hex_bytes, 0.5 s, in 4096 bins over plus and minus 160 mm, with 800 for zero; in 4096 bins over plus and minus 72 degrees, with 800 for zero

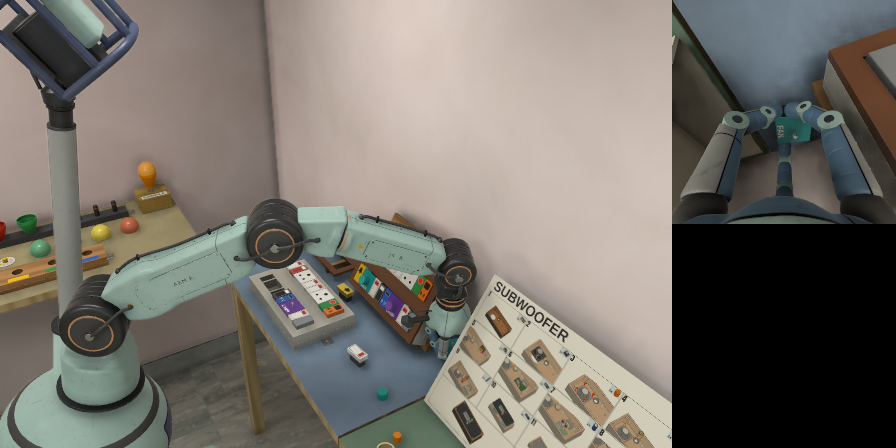R 215 899 964, 1 99 10, 32 -10 94, 32, tips 0 -11 147, 10 4 147, -43 27 146. Base. Camera 1735, -1 51 86, 100 2 0

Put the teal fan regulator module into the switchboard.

AC05605477FE7FF835E06800800800800800800800800800800800800
